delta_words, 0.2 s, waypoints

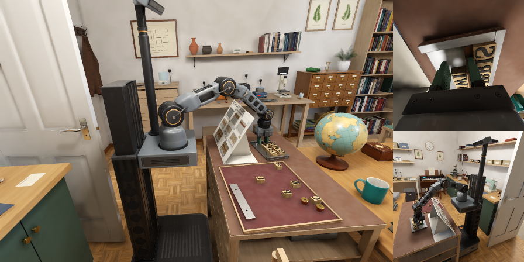R 407 537 1098, 1 100 0, 99 -1 16, 37. Base. Camera 574, -1 38 93, 100 3 0

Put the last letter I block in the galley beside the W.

R left 1 up 10 away 1 tipaway 0 B500500500
